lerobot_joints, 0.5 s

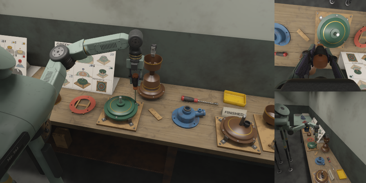R joints -8 111 80 82 70 102 -83, 665 -323 230, -1 0 -100, -8 100 0, 31. Torso joints 595. Base. Camera -224 -529 934, 74 16 -65, 22 -98 1
{"j1.pos": -7.9, "j2.pos": 111.0, "j3.pos": 80.0, "j4.pos": 82.0, "j5.pos": 69.9, "j6.pos": 102.3, "j7.pos": -83.0, "grip.pos": 25, "t1.pos": 595.3, "forward.pos": 0.0, "left.pos": 0.0, "turn_left.pos": 0.0}

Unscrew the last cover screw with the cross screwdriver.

{"j1.pos": -6.6, "j2.pos": 106.9, "j3.pos": 75.6, "j4.pos": 81.7, "j5.pos": 74.7, "j6.pos": 106.1, "j7.pos": -14.3, "grip.pos": 18, "t1.pos": 595.1, "forward.pos": 0.0, "left.pos": -0.2, "turn_left.pos": 0.0}
